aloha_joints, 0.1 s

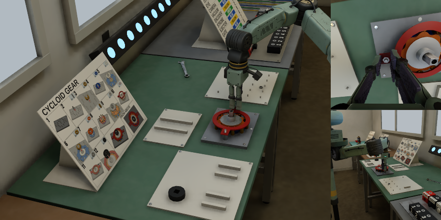R joints 78 101 -84 129 102 -88 75, 589 -78 53, 0 0 -100, 40 92 0, 19. Torso joints 569. Base. Camera 679 1383 912, 10 -85 -52, -99 -8 -6
[1.354, 1.769, -1.464, 2.243, 1.787, -1.531, 1.305, 0.16, 0.569, 0.000, 0.000, 0.000]

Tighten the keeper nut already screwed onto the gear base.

[1.351, 1.733, -1.445, 2.244, 1.772, -1.566, 0.862, 0.16, 0.569, 0.000, 0.000, 0.000]
